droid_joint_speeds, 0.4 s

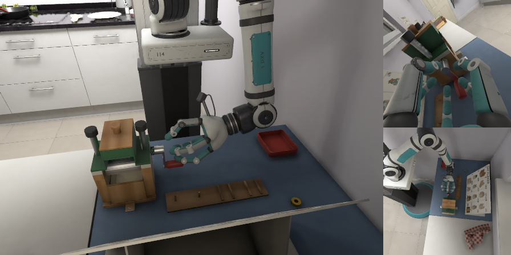R joints -24 56 108 -62 79 -14, 481 -49 112, 0 -95 -30, 0 30 -95, 50, tips 0 -33 147, 32 -10 146, 20 27 147, -20 27 147, -31 -10 147. Torso joints 719. Base. Camera 967 -90 534, -79 15 -60, 19 98 -1

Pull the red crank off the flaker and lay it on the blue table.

[0.15, 0.03, 0.04, -0.15, -0.02, 0.05, 0.73, 0.000, 0.015, -0.003, -0.011, 0.004, -0.001, -0.008, -0.011, 0.000, 0.008, -0.011, 0.000, 0.013, 0.003, 0.000, 0.000, 0.000, 0.000, 0.000]
